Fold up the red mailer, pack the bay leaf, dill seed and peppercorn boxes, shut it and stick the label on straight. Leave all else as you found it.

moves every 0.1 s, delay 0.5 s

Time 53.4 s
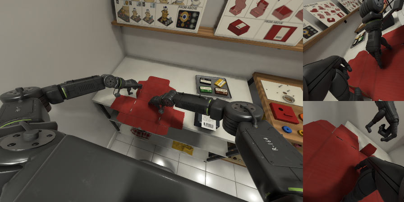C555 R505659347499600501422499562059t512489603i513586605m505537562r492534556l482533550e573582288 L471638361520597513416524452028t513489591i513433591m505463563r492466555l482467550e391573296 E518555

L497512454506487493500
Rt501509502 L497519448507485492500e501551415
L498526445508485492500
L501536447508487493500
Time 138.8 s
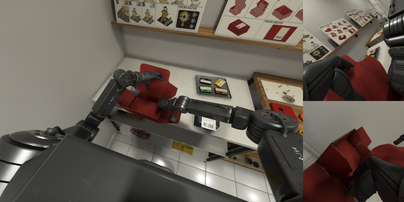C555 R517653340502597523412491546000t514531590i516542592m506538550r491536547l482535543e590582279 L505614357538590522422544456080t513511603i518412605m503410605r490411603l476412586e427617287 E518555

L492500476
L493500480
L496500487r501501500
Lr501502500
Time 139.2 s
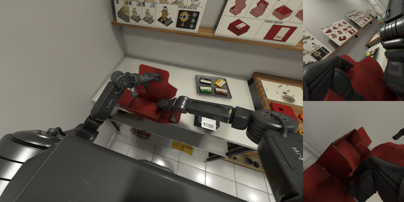C555 R517653340502597523411491546000t514531590i516542592m506538550r491536547l482535543e591582279 L503613352539590522422545456080t513511603i518412605m503410605r489408602l476412586e427619282 E518555

hold
hold
hold
hold
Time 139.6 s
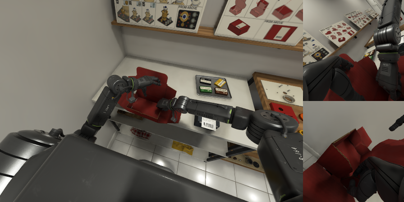C555 R517653340502597523411491546000t514531590i516542592m506538550r491536547l482535543e591582279 L501613345538590522422544455080t512511603i518412605m503410605r489408602l476412586e425620276 E518555

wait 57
Rt505516490i502489493
hold
hold
hold
hold
hold
hold
hold
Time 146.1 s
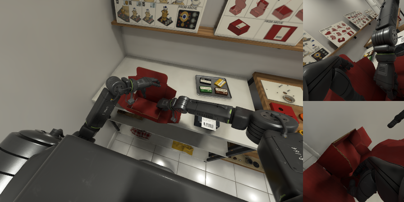C555 R517653340502597523412491546000t515531590i516542592m506538550r491536547l482535543e591582279 L501613344538590522422544455080t512511603i518412605m503410605r490410602l476412586e424620276 E518555

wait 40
Rt506516490
hold
hold
hold
hold
hold
hold
L492501501500500501500t500491501i500504500m500504500r500505500l500503502
L482502503500502501500t500485501i500510500m500510500r500511500l500507504
L466505506499503502500t500484501i500511500m500513500r500513500l500509504
L452507509499505503500t500486500m500512500r500513500l501510504
L440510511498506503500t500487500i500508499m500512500r500513500l501509503
L434510512498507504500t500487500i500512500m500512500r500513500l500510502
L431511512498507504500t500490500i500513500m500512500r500512500l500513501
L430510512499507504500t500497500i500512500m500511500r500505500l500512500
L430510512499507504500t500498500i500505500m500505500r500505500l500504500e463470498
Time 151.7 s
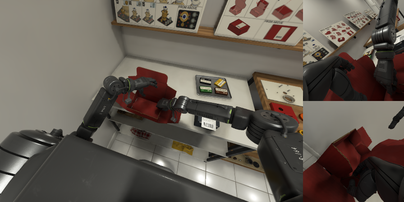C555 R516653340502597523412491546000t515531590i516542592m506538550r491536547l482535543e590582279 L495614345538590521421543457061t513496604i518423605m503421605r490422602l476420590e418618275 E518555

L430510513498507504500t500502500i500499500m500499500l500503500e460464500
L431511513498503503500t501489498i500505499m500502499e462463500
L434510514499498502500t500499500i500502500m500502500l500501500
L438511514500491501500t501492498i500505499l500501500
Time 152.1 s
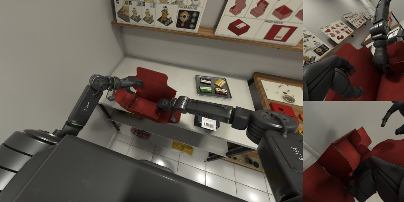C555 R517653340502597523411491546000t515531590i516542592m506538550r491536547l482535543e591582279 L475617349536592517416539462034t513482604i518436605m503436605r490437602l477434592e407612273 E518555

L443511514501484500500t502479493i500512497m500507499
L448513513501480500500t500498500i500501500m500501500
L453516512501479499500t499508502i500496501
L464522510501483499500m500497501
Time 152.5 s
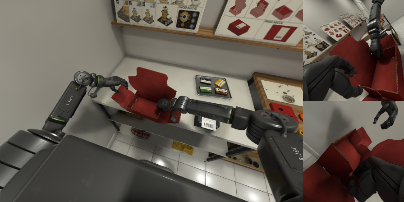C555 R517653340502597523411491546000t515531590i516542592m506538550r491536547l482535543e591582279 L453621353534593513413536466026t513479604i518441605m503439605r490440602l477438592e396602272 E518555

L476528507501487498500
L488534505502492498500
L497539503502496497500t500501500
L502540503503498497500e520520500
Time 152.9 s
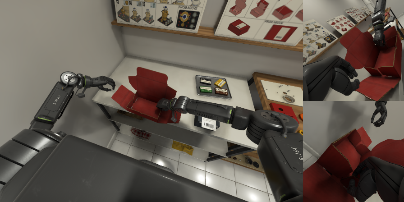C555 R517653340502597523411491546000t515531590i516542592m506538550r491536547l482535543e591582279 L436624357532593518419537454010t514468601i518447604m503443605r490440602l477439592e394601267 E518555

L504539502e521519502
L504533501502500498500
L503525500
L502515500
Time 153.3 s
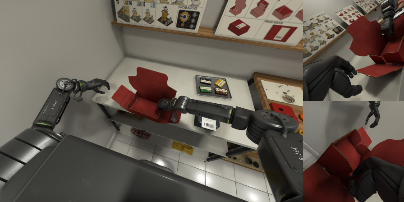C555 R517653340502597523411491546000t515531590i516542592m506538550r491536547l482535543e591582279 L428633360532592524427540444026t513480604i518441605m503441605r490440602l477439592e397605265 E518555

hold
hold
hold
hold
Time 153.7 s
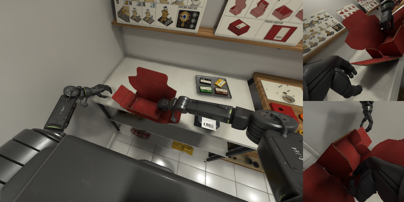C555 R517654340502597523412491546000t515531590i516542592m506538550r491536547l482535543e591582279 L429644361534590526429543445026t513480604i518441605m503441605r490440602l477439592e403610266 E518555

L510494495502506498500t500503500i500497500m500496500r500497500l500497500
L519489491503513496500t500509500i500491500m500491500r500491500l500491500
L522485490503517496500t500513500i500487500m500487500r500488500l500490500
L520484492502517497500
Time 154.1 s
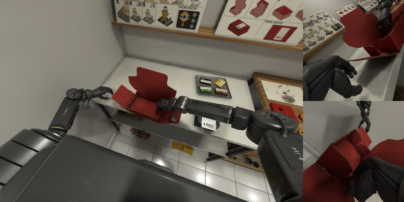C555 R517654340502597523412491546000t515531590i516542592m506538550r491536547l482535543e591582279 L429647361535590527429544445026t513480604i518441605m503441605r490440602l477439592e404611266 E518555

L516483494501516498500l500496500e493491514
L514483496500516499500i500497500l500497500e489486516
L515484496500517499500i500499500e487482519
L515485497500518500500e487480523
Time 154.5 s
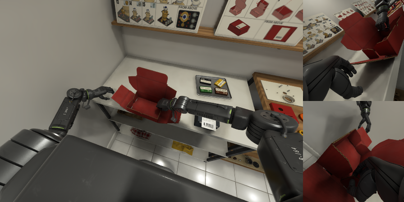C555 R517654340502597523411491546000t515531590i516542592m506538550r491536547l482535543e591582279 L433645359540588525425547453041t512487604i518434605m503433605r490433602l477431592e404611267 E518555

L515485497500519499500l500499500e489479525
L515486497500520499500l500500499e492479527
L516487498500522499500e497480531
L517489499500524500500e501480535
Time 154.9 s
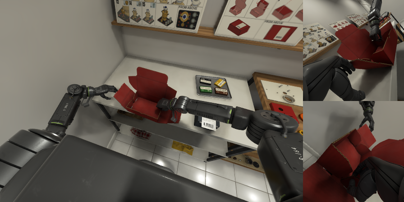C555 R517653340502597523412491546000t515531590i516542592m506538550r491536547l482535543e591582279 L438640358545588519419548467053t512494604i517428605m503428605r490428602l477426592e401607271 E518555

L518489499500525500500i500501500e501474540
L518489499500524500500l500499499e497464541
L519489495500518499500e493464530
L521490491e490472516
